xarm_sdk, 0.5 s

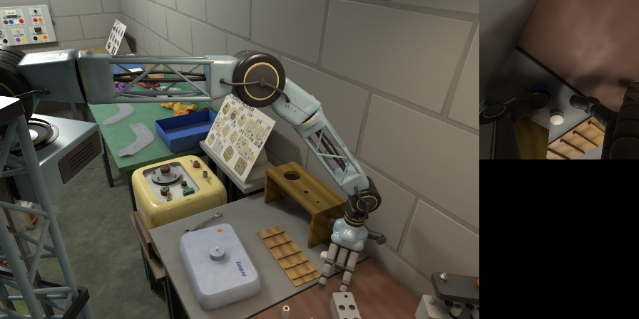R 397 -783 12, 2 7 -100, -98 22 -1, 35, tips 0 -30 158, 30 123 159, 0 28 160, -30 125 157. Camera -456 -644 878, 83 19 -52, 23 -97 0
arm.set_servo_cartesian([396.9, -783.1, 12.0, -179.6, 4.1, -102.4])
arm.set_gripper_position(195)
arm.move_thumb(0.0, -30.2, 157.7)
arm.move_index(30.3, 122.8, 158.8)
arm.move_middle(0.0, 28.0, 159.7)
arm.move_ring(-30.3, 124.6, 157.0)

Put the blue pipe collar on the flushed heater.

arm.set_servo_cartesian([402.6, -781.9, 24.0, -181.0, 2.9, -102.5])
arm.set_gripper_position(211)
arm.move_thumb(0.0, -33.3, 159.7)
arm.move_index(30.3, 124.9, 156.8)
arm.move_middle(0.0, 28.1, 159.6)
arm.move_ring(-30.3, 124.8, 156.8)
